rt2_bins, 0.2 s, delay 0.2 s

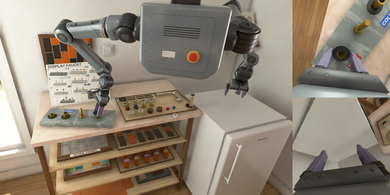R 390 -359 189, 47 0 -88, 0 100 0, 94. L 100 467 74, -20 24 -95, 76 64 0, 55. Base. Camera -861 -42 766, 86 18 -48, 23 -97 4

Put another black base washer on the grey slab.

0 128 128 128 128 128 128 0 128 128 126 110 113 129 134 128 128 128
